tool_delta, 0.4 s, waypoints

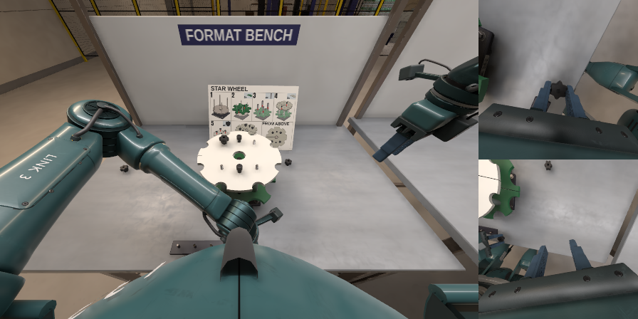R 331 238 262, -6 99 11, 91 1 42, 43. L 37 498 142, 20 98 5, 21 0 -98, 28. Base. Head 0 45. Camera 544, 0 71 71, 100 0 0

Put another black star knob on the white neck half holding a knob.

L548439360498500508472 B500500500 E500499
